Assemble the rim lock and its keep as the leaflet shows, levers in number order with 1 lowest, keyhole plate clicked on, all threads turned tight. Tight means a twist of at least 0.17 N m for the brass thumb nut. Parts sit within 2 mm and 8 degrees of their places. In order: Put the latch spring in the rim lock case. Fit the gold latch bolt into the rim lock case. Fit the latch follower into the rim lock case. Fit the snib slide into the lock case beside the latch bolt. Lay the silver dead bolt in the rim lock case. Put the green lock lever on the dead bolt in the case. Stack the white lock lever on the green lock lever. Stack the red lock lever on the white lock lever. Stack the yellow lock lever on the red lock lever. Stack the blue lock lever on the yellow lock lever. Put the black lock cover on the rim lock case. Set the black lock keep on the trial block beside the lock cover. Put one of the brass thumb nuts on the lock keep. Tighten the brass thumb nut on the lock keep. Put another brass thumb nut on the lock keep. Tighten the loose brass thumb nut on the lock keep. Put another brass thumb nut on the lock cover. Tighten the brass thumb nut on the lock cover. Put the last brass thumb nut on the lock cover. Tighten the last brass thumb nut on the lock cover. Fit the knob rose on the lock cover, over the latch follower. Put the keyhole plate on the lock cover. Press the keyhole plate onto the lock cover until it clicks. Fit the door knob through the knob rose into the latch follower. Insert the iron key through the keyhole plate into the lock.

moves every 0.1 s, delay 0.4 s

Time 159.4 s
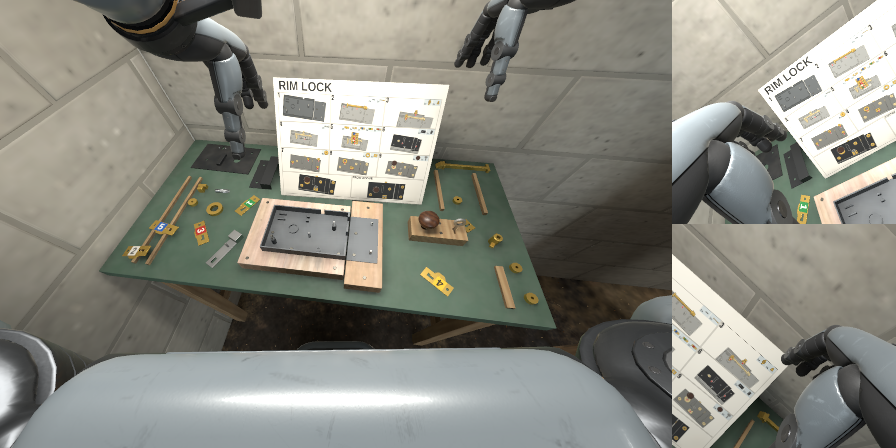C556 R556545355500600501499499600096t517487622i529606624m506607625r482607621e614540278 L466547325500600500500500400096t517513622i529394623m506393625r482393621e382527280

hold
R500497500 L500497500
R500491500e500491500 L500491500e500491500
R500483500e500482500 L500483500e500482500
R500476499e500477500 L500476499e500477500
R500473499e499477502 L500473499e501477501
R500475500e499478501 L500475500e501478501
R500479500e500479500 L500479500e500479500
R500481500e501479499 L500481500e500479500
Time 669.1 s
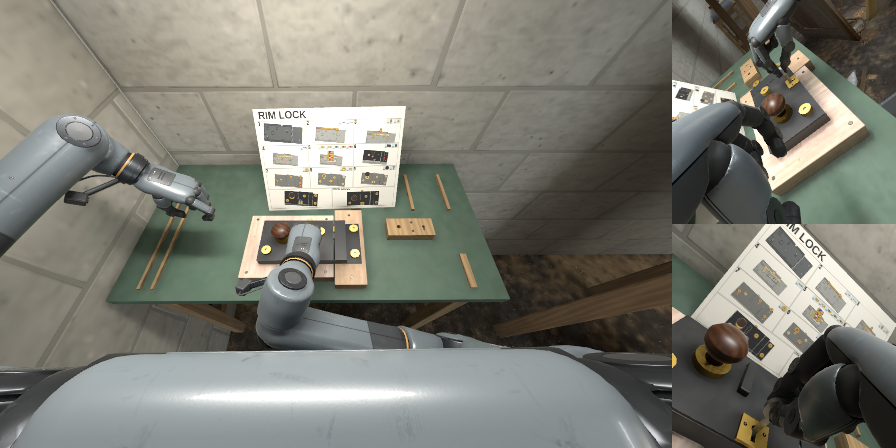C556 R479623314506595532509468594000t517541623i524552625m506554624r487542557e554621253 L413610329500600500400500500027t517484608i527424609m506457575r487460566e371567246

hold
hold
hold
Rt501507498i500495498m500496498
R500499500t500499500i500499500m500499500
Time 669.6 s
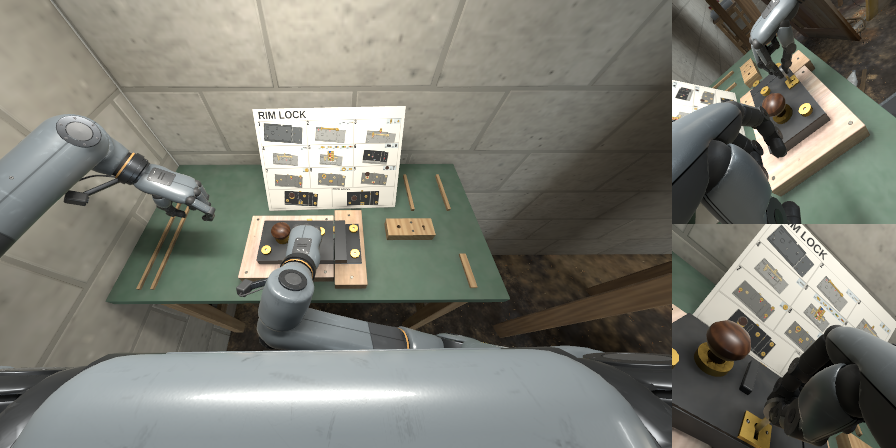C556 R479624314506595532509468594000t517541622i524552625m506554624r487542557e554621253 L413610329500600500400500500027t517484608i527424609m506457575r487460566e371567246

Ri500501500m500501500
Rt500499500i500501500m500502500
Rt500499500i500502500m500503500
Rt500498500i500503500m500503500
Rt500490500i501511500m500508500r500499504
Rt500490500r500498506
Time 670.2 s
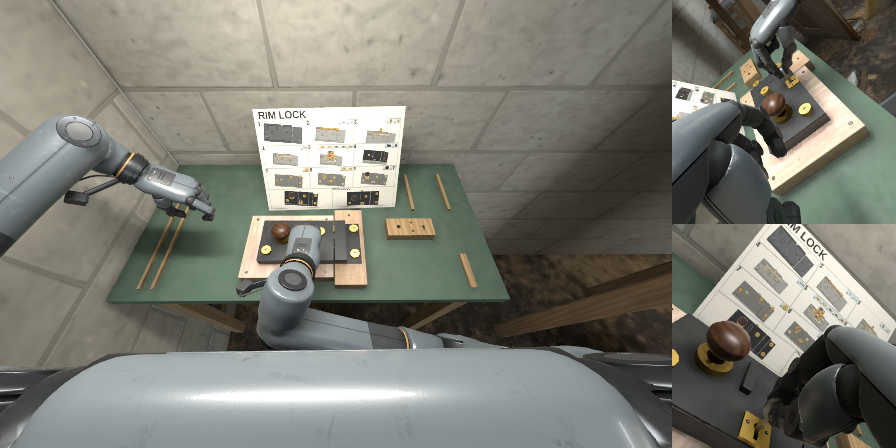C556 R479624314506595532509468594000t517539623i524553625m506554624r487542557e554621253 L413610329500600500400500500027t517484608i527424609m506457575r487460566e371567246

Rt500493500r500498506
Rr500499505
Rm500501500r500500504
hold
hold
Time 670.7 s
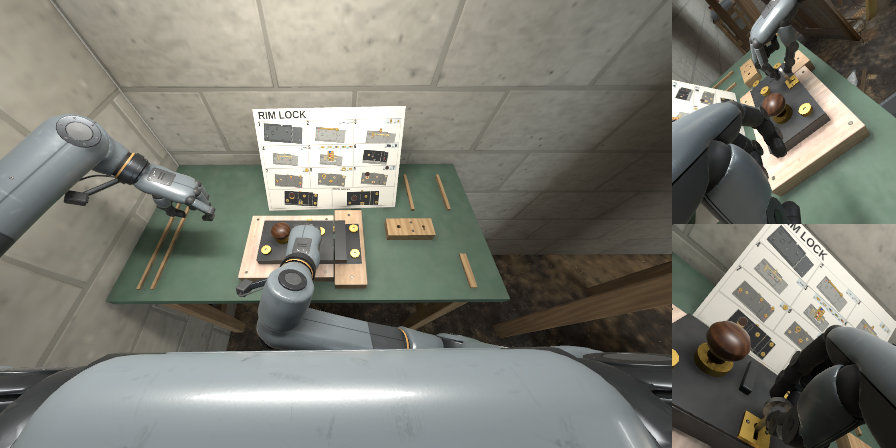C556 R479624314506595532509468594014t517532623i525563625m506562624r487541560e554621253 L413610329500600500400500500027t517484608i527424609m506457575r487460566e371567246

hold
R500499500
R500492500
R501483500
R508478504498498500500
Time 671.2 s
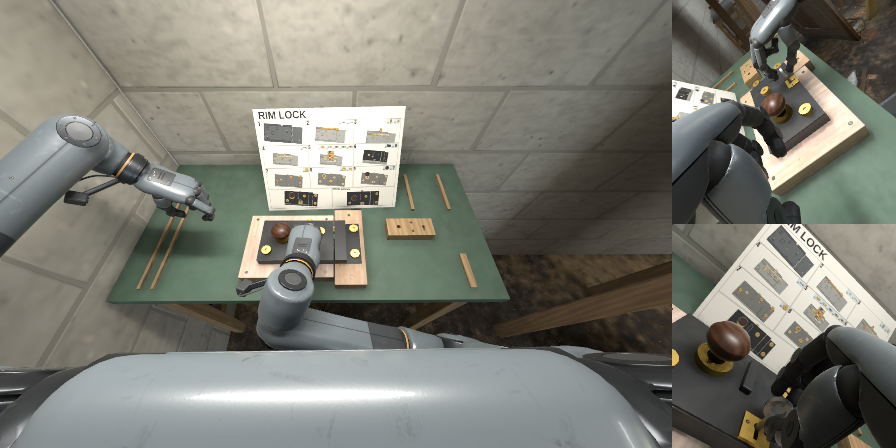C556 R479624314506595532509468594019t517529623i525565625m506564624r487540566e554621253 L413610329500600500400500500027t517484608i527424609m506457575r487460566e371567246

R517477510496495500500
R528478517494493501500e516498508
R537481522492492501500
R542484524492491501500
R543485524492491500500
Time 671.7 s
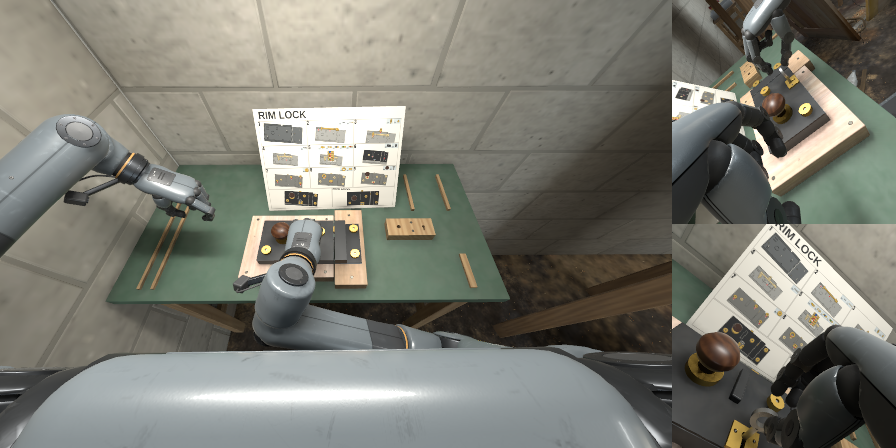C556 R480618315505595531508469595019t517529623i525565625m506564624r487540566e553621254 L413610329500600500400500500027t517484608i527424609m506457575r487460566e371567247

R542485524492491500500
R542485525492491500500
R542486525493491499500
R540487524493492499500
R534489520494493499500
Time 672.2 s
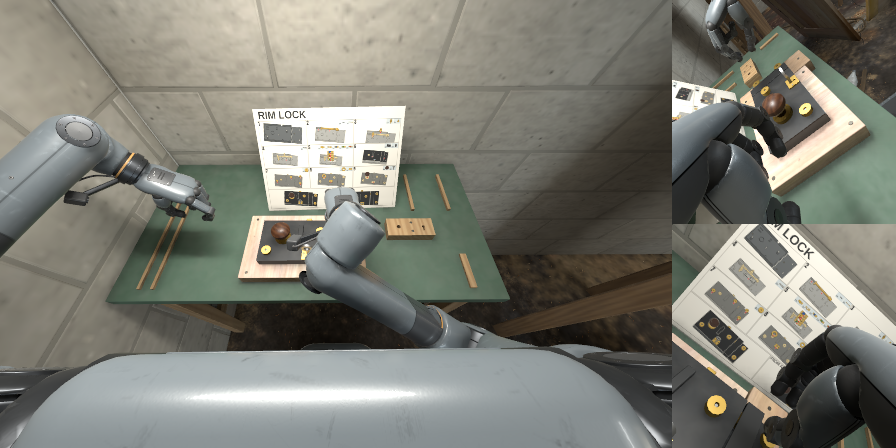C556 R499608326500599517493483598019t517529623i525565625m506564624r487540566e562619256 L413610329500600500400500500027t517484608i527424609m506457575r487460566e370567246

R528491516495494499500
R517494510497497499500
hold
hold
hold
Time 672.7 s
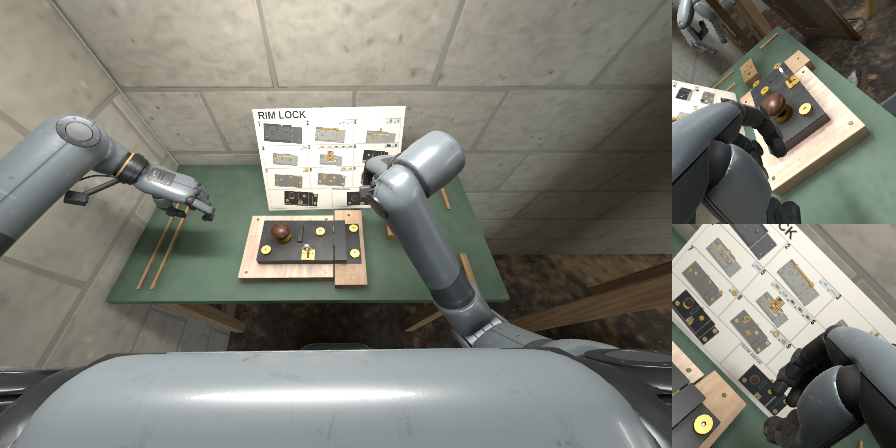C556 R520601338499600503476497597019t517529623i525565625m506564624r487540566e567617263 L413610329500600500400500500027t517484608i527424609m506457575r487460566e370567246

hold
hold
hold
hold
hold
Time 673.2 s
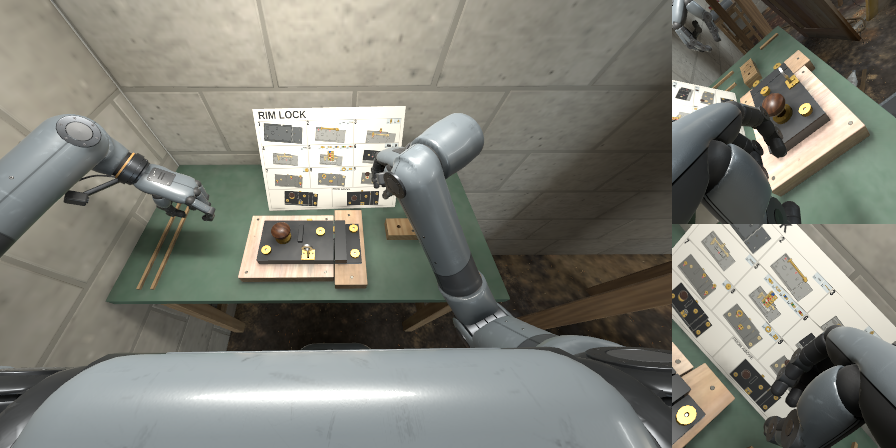C556 R525600340500600500473500596019t517529623i525565625m506564624r487540566e568615266 L413610329500600500400500500027t517484608i527424609m506457575r487460566e371567247

hold
hold
hold
hold
hold
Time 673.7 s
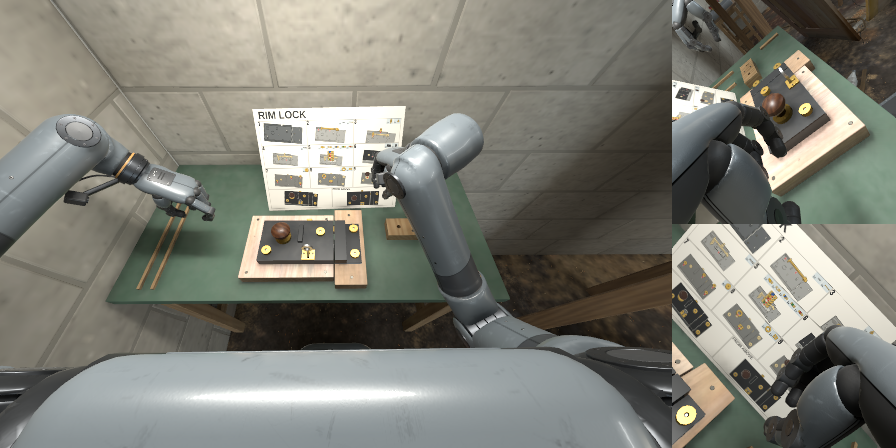C556 R525600340500600500473500596019t517529623i525565625m506564624r487540566e568615266 L413610329500600500400500500027t517484608i527424609m506457575r487460566e371567246

hold
hold
hold
hold
hold
